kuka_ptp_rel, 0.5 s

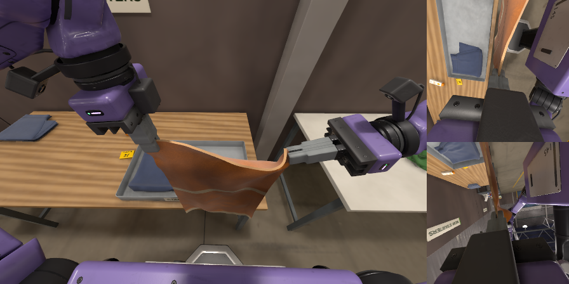R joints 151 97 64 137 -2 -77 160, 294 -150 511, 0 93 -38, -100 0 0, 3. L joints 141 47 92 114 10 -132 35, 296 122 534, 0 -9 -100, -100 0 0, 3. Torso joints 822. Base. Camera 128 2 735, 66 2 -75, 3 -100 0

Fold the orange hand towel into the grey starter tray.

R: PTP_REL {A1 -1.57, A2 0.87, A3 0.53, A4 0.80, A5 -0.71, A6 0.19, A7 -0.67}
R: GRIP(0.0)
L: PTP_REL {A1 -0.77, A2 0.61, A3 0.18, A4 1.29, A5 -1.22, A6 1.04, A7 -0.37}
L: GRIP(0.0)
SET_torso({t1 -41.2})
